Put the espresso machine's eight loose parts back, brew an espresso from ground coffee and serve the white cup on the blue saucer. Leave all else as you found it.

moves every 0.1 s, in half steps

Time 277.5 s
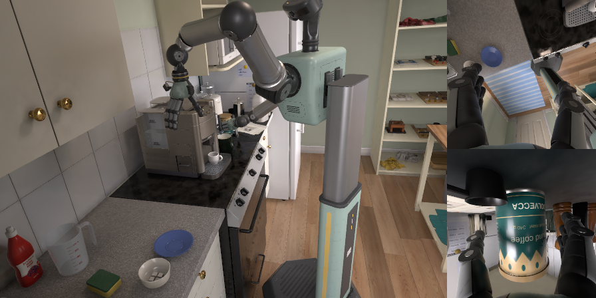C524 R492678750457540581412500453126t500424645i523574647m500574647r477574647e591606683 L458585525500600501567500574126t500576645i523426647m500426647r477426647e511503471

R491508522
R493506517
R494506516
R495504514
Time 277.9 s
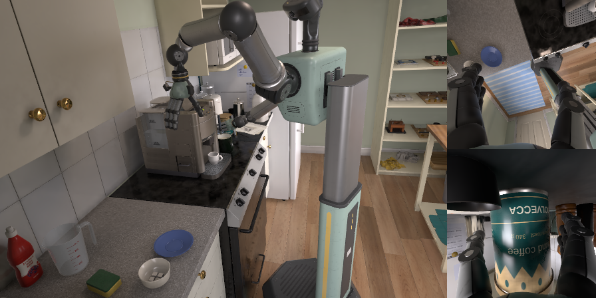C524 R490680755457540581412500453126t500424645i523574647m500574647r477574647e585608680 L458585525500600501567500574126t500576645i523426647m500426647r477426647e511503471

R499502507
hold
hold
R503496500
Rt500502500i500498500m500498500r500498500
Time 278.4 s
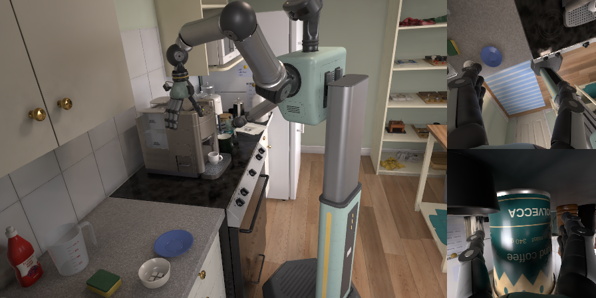C524 R489681756457540581412500453126t500424645i523574647m500574647r477574647e584608678 L458585525500600501567500574126t500576645i523426647m500426647r477426647e511503471

Rt500505500i500495500m500495500r500495500
Rt500505500r500495500
Rt500504500i500496500m500496500r500495500
Rt500504500i500496500m500496500r500495500
Ri500496500m500496500r500496500
Rt500503500i500496500m500496500r500496500
Rt500503500i500496500m500496500r500496500
Rt500503500i500496500m500496500r500496500
Rt500503500i500497500m500496500r500496500
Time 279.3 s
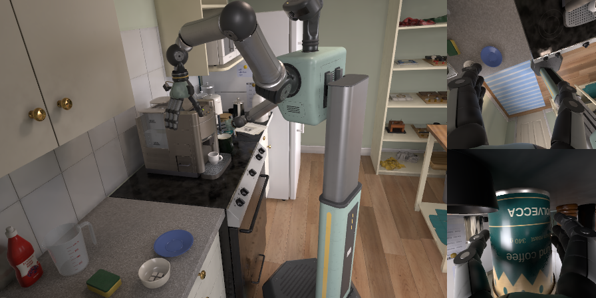C524 R489681756457540581412500453108t500435645i523561647m500561647r477560647e584608678 L458585525500600501567500574126t500576645i523426647m500426647r477426647e511503471

Rt500503500i500497500m500496500r500496500
Rt500503500i500497500m500496500r500496500
Rt500504500i500497500m500496500r500496500
Ri500496500m500496500r500496500
Rt500504500m500496500r500496500
Ri500496500m500496500r500496500
Ri500496500m500501500r500495500
Rt500499500r500501500
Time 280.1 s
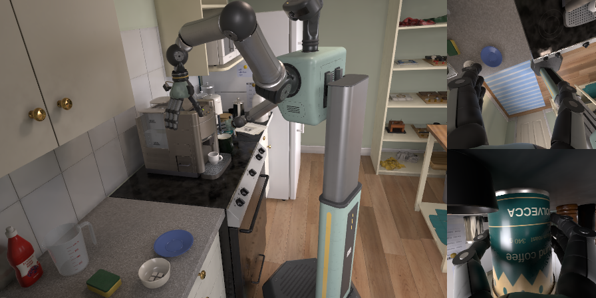C524 R489681756457540581412500453099t500440645i523554647m500556647r477554647e584608678 L458585525500600501567500574126t500576645i523426647m500426647r477426647e511503471

Ri500496500r500501500
Rt500508500i500498500m500497500r500496500
Rt500523500i500491500m500489500r500488500
Rt500536497i500484500m500482500r500482500
Rt500537496i500481500m500481500r500480500
Rt500537496i500479500m500479500r500478500
Rr500478499
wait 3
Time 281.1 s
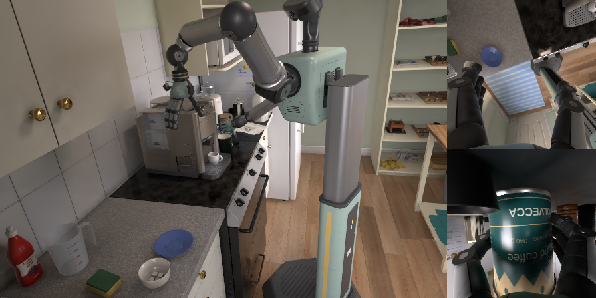C524 R489681756457540581412500453092t500444645i523553647m500554647r477552647e584608678 L458585525500600501567500574126t500576645i523426647m500426647r477426647e511503471

R504472498
R505444491
R514426469
R523426440e560462547
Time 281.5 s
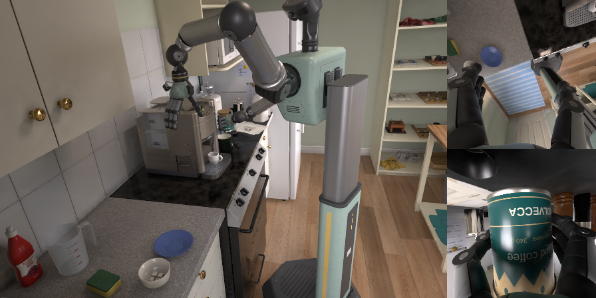C524 R490670751457541581412500453092t500444645i523553647m500554647r477552647e592603685 L458585526500600501567500574126t500576645i523426647m500426647r477426647e511503471

R529432422e556464539
R529442413e547474528
R531452410e538480520
R530452409500498500500
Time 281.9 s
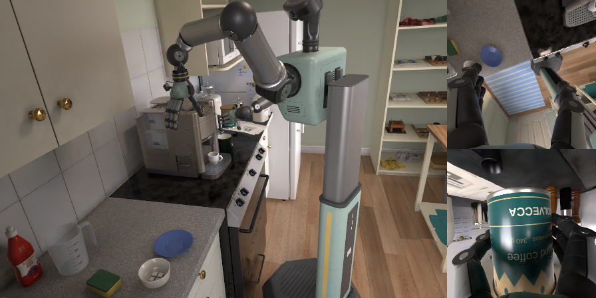C524 R497657732457540581412500453092t500444645i523553647m500554647r477552647e603596693 L458585525500600501567500574126t500576645i523426647m500426647r477426647e511503471

R530454409500486500500
R531456410500470500500
R536456411500460500500
R537458410500454500500
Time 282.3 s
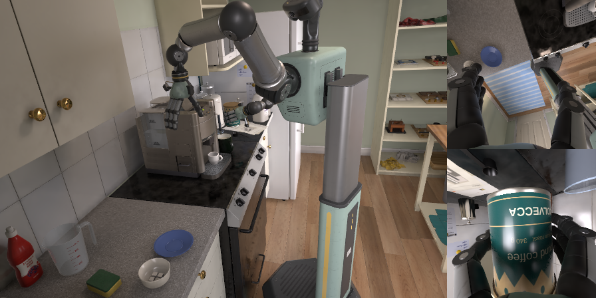C524 R503648712439541568425500434092t500444645i523553647m500554647r477552647e614587698 L458585525500600501567500574126t500576645i523426647m500426647r477426647e511503471

R535460409501450501500e556446518
R532462406501450501500
R527464406500450500500
R521466404500450500500
